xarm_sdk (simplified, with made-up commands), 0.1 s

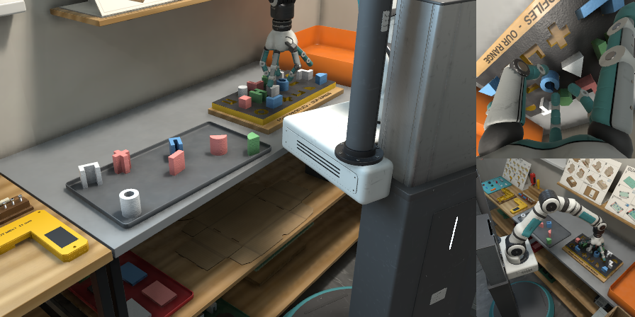R 609 -69 875, 0 -2 -100, 92 38 0, 48, tips 0 -32 147, 109 -35 133, 19 26 146, -19 26 147, -113 -37 129. Base. Camera -677 764 1410, 78 -41 -48, -47 -88 -2
arm.set_servo_cartesian([608.6, -68.8, 874.7, -179.8, 0.9, 112.6])
arm.set_gripper_position(257)
arm.move_thumb(0.0, -32.0, 146.6)
arm.move_index(109.2, -35.2, 132.6)
arm.move_middle(18.9, 25.6, 146.3)
arm.move_ring(-18.8, 25.8, 146.7)
arm.move_little(-112.6, -36.6, 129.1)
base.move(0.0, 0.0, 0.0)

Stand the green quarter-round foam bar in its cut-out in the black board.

arm.set_servo_cartesian([569.8, -30.5, 879.4, -179.9, 0.4, 118.2])
arm.set_gripper_position(259)
arm.move_thumb(0.0, -32.2, 146.6)
arm.move_index(112.4, -36.2, 129.4)
arm.move_middle(18.9, 25.7, 146.3)
arm.move_ring(-19.5, 26.8, 146.6)
arm.move_little(-112.9, -36.7, 128.9)
base.move(0.1, -0.1, 0.0)
